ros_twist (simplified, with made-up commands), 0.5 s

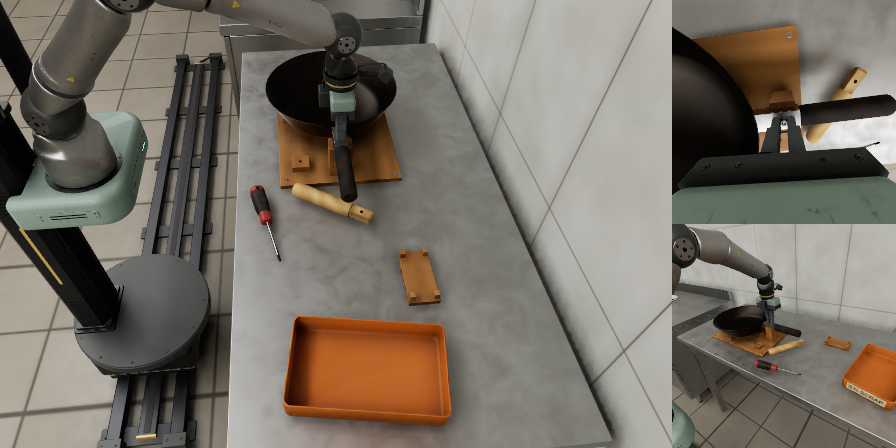R 620 -46 121, 0 0 -100, -3 -100 0, 9. Base. Camera 519 -884 801, 7 65 -76, 99 -10 0

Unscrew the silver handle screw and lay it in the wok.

twist: {linear: {x: 0.000, y: 0.000, z: 0.000}, angular: {x: 0.00, y: 0.00, z: 0.04}}
gripper: {position: 0.024}
cmd_vel: {linear: {x: 0.000, y: 0.000}, angular: {z: 0.000}}
